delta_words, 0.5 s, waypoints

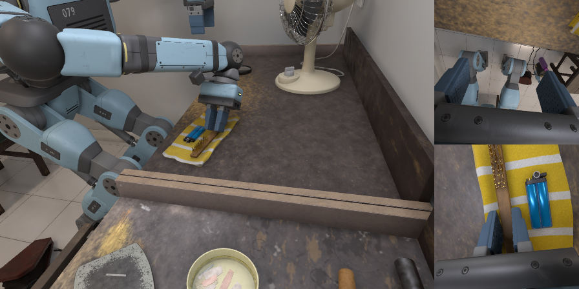R -31 331 590, -26 82 -52, -89 0 45, 17. L -53 146 875, 0 100 0, -25 0 -97, 94. Camera 357, -4 55 84, 100 8 0

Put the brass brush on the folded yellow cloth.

R up 7 tipaway 0 open 17 L right 0
